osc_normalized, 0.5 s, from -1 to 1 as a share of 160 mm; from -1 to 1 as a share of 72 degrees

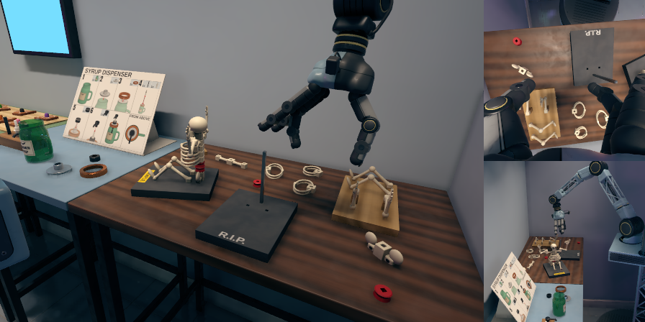R 654 -192 195, -26 1 -97, -13 99 4, 101, tips 0 -68 176, 30 124 158, 0 56 178, -30 124 158. Camera 135 -423 380, 70 60 -38, 66 -75 3

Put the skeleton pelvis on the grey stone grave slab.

[0.058, -0.712, -0.435, -0.004, 0.117, 0.055, 0.09, 0.000, 0.072, 0.000, 0.000, 0.000, 0.000, 0.000, -0.067, -0.001, 0.000, 0.000, 0.000]
